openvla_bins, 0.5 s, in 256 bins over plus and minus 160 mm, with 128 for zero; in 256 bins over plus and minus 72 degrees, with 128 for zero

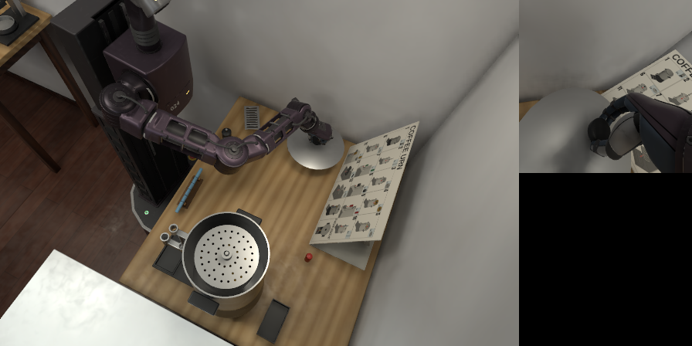R 204 -116 1264, -5 47 88, 100 -5 8, 30, tips 13 16 105, 20 59 105, 6 58 106, -8 35 48, -18 35 43. Base. Camera 1152, 5 -47 -88

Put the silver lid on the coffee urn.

130 109 93 128 128 128 47 128 128 128 128 128 128 128 128 128 128 128 128 128 128 128 128 128 128
